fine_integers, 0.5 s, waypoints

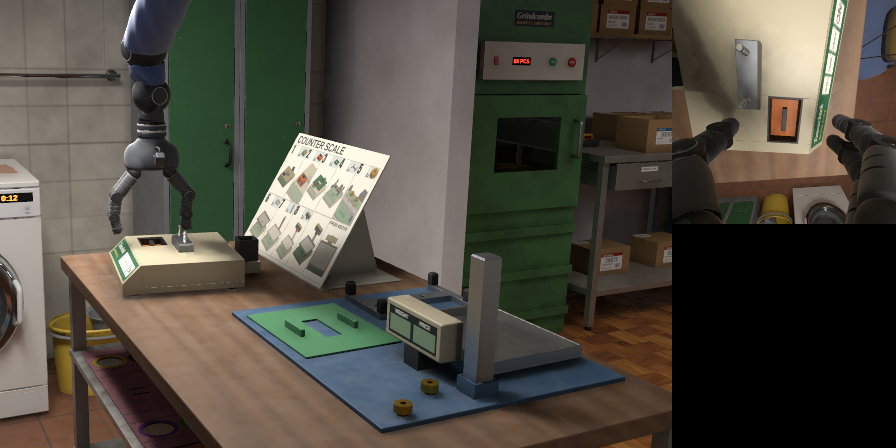R 666 230 105, 0 0 -100, -98 20 0, 121, tips 0 -71 177, 15 73 178, -15 71 178. Base. Camera 44 -1461 493, 52 82 -21, 85 -53 3
66628,23034,10473,19791,-24365,-66,12085,0,-7141,17711,1517,7309,17786,-1517,7079,17847,0,0,0

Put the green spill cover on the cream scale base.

68640,14259,15111,20103,-24081,-63,12009,0,-7170,17671,1517,7111,17805,-1517,7141,17752,0,-3,-1
